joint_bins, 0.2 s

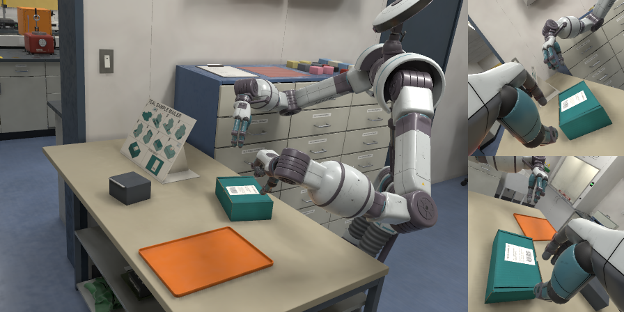R joints 66 28 -59 104 79 -60 -20, 607 125 215, 3 23 -97, 13 96 24, 49, tips 21 23 153, 30 93 155, 6 93 155. L joints 12 46 26 96 109 -90 -64, 521 494 210, 21 -45 -87, -37 79 -50, 30, tips 21 -23 154, 22 -93 155, 9 -54 93. Torso joints 551. Base. Camera 578 1827 759, 3 -94 -33, -99 -6 9

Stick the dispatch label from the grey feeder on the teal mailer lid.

done
